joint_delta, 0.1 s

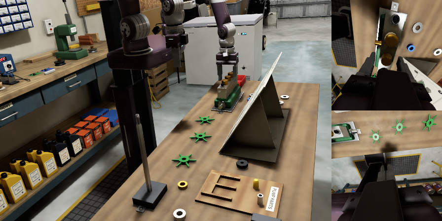R joints 16 -8 25 132 0 31 -20, 279 -250 1078, 0 0 -100, 8 -100 0, 5. L joints -24 30 36 94 0 21 114, 395 42 925, 0 0 -100, 100 1 0, 62. Torso joints 794. Base. Camera 777 -1276 1385, -45 80 -40, 89 45 -11

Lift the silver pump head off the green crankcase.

R500500500500500500500495 L500525509486500478500500 B500500500
